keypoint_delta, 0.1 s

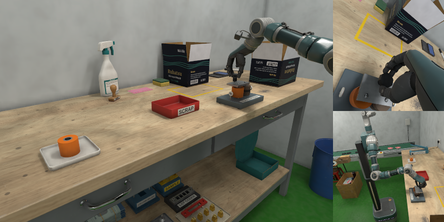R 308 192 987, 0 100 0, -45 0 89, 28, tips 16 25 124, 24 68 126, 6 68 126, -10 41 58, -21 40 53. Base. Camera 317, -1 35 94, 100 2 0

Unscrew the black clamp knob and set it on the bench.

R501499500504500523493500476t499516496i499491498m500491497r500500499l500500500 B500500500
